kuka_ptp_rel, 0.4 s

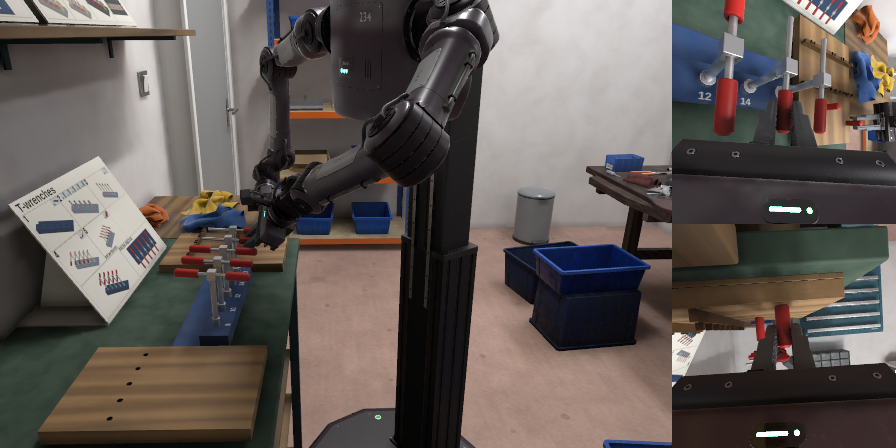R joints -6 77 -87 72 47 58 -129, 177 -398 58, 37 81 -46, -91 42 0, 15. L joints 58 31 -112 110 -2 -27 109, 341 -114 136, 26 -71 -65, -45 -69 57, 14. Torso joints 915. Base. Camera 742 917 568, -49 -80 -34, -85 52 -1

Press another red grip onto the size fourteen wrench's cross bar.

R: PTP_REL {A1 2.59, A2 10.19, A3 -1.00, A4 12.97, A5 -5.10, A6 -3.18, A7 -0.86}
R: GRIP(0.0)
L: PTP_REL {A1 0.48, A2 0.05, A3 0.73, A4 0.23, A5 -2.32, A6 0.02, A7 1.90}
L: GRIP(0.4)
